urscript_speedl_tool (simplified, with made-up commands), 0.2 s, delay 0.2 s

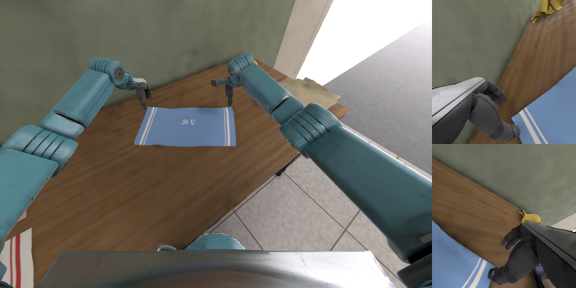R 61 428 558, 0 100 0, -2 0 100, 54, tips 15 12 125, 21 81 125, 4 82 125. L -316 428 541, 0 100 0, 2 0 -100, 56, tips 15 -12 124, 21 -82 125, 4 -83 125. Base. Head 0 55. Camera 1277, 0 82 57, 100 0 0

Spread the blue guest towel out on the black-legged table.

right: speedl(in_tool([0.019, -0.088, -0.009, -0.01, -0.01, -0.64]), a=5)
right: rq_move(112)
right: set_thumb([0.000, 0.000, 0.000])
right: set_index([0.000, 0.000, 0.000])
right: set_middle([0.000, 0.000, 0.000])
left: speedl(in_tool([0.022, 0.074, -0.008, -0.01, -0.01, 0.65]), a=5)
left: rq_move(112)
left: set_thumb([0.000, 0.037, 0.002])
left: set_index([0.000, -0.015, 0.000])
left: set_middle([0.000, -0.006, 0.000])
set_base([0.000, 0.000, 0.00])
set_head([0.00, 0.00])
